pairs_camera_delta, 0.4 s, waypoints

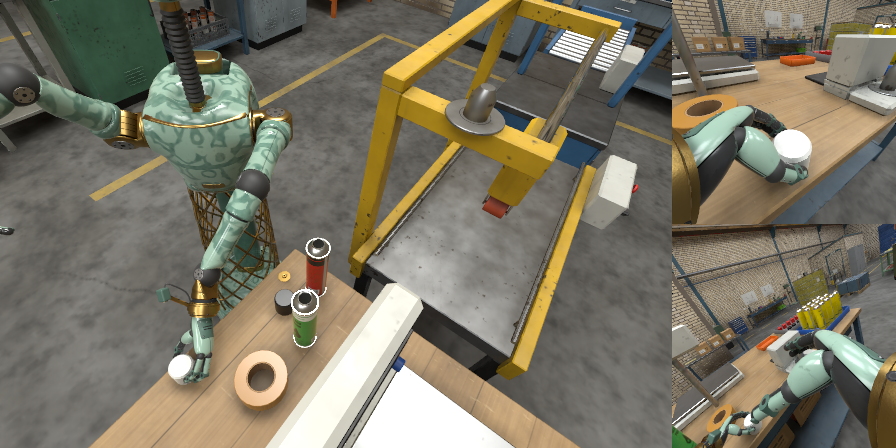R -573 48 531, 89 42 17, -22 73 -65, 81, tips 13 -10 103, 18 89 104, 3 90 105. L -322 303 700, -58 78 23, -66 -62 43, 46, tips 13 -8 104, 18 -65 105, 4 -68 105. Camera 793, 7 -62 -78

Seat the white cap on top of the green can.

R: position x=+0 y=+0 z=+0 rotation rx=-0.1 ry=+0.0 rz=+0.0 | L: position x=+19 y=-22 z=-15 rotation rx=+0.2 ry=-1.1 rz=-1.6 grip=-16 thumb thumb_x=+1 thumb_y=-15 thumb_z=-2 index index_x=+0 index_y=+11 index_z=-2 middle middle_x=+0 middle_y=+6 middle_z=-1
